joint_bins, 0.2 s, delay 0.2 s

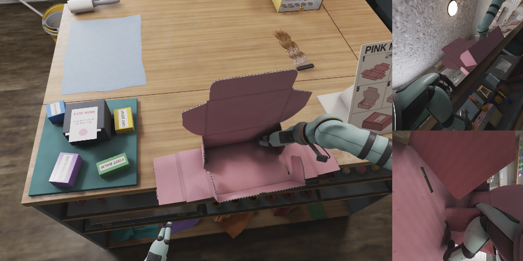R joints 75 48 -70 81 101 -41 -50, 627 -92 863, 52 0 -85, -2 100 -2, 31, tips 12 9 91, 13 69 91, 5 37 63. L joints -18 3 15 127 92 -48 -55, 388 253 831, 69 -28 -66, -61 27 -75, 30, tips 13 -10 91, 13 -69 91, 5 -36 62. Torso joints 211. Base. Camera 223 208 1606, 53 -8 -84, -13 -99 1

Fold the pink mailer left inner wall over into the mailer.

128 128 128 128 128 128 128 102 128 129 128 128 128 128 128 128 128 127 127 128 127 131 128 124 95 128 128 128 128 128 128 128 128 128 128 128 128 128
